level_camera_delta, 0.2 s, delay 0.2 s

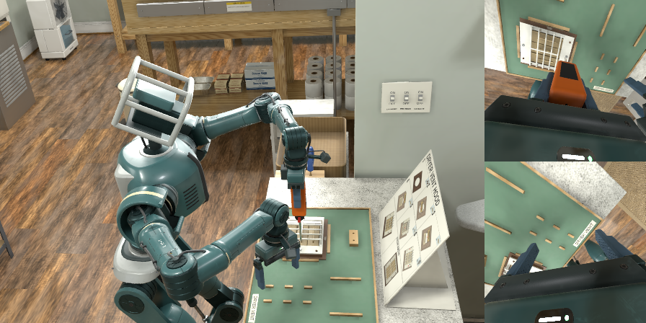R -5 1120 1196, -1 100 -1, -80 -1 -60, 110. L 69 1040 1424, -1 100 0, -13 0 -99, 42. Base. Camera 1267, -5 53 85, 100 9 0

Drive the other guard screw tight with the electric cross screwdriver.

R500500500 L500516495500500500490 B500500500
